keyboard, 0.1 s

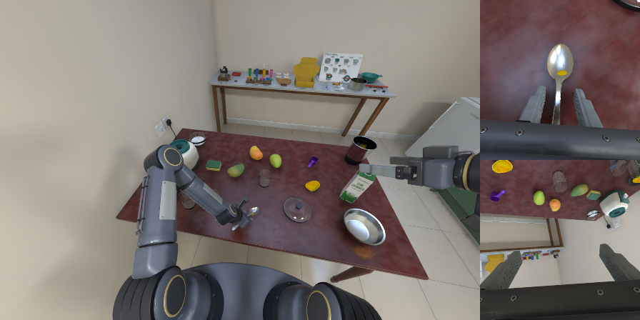R 354 295 270, -34 62 71, -93 -13 -34, 110. L 36 806 371, 42 84 34, 63 0 -78, 40. Base. Head 6 46. Camera 1583, 0 72 70, 100 0 0

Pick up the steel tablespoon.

L> d1 f2 w1
